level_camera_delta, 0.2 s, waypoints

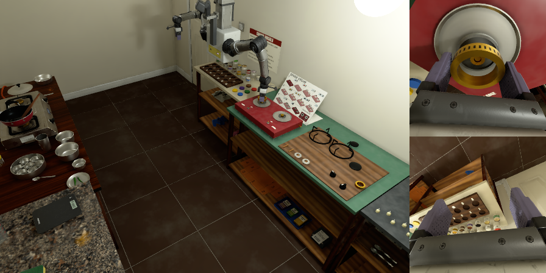R -285 1027 2911, 0 100 0, -24 0 97, 94. L 484 1258 2072, 0 100 0, -30 0 -95, 75. Base. Camera 2165, -1 63 78, 100 1 0

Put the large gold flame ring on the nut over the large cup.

R500500500 L501519500500500500494 B500500500
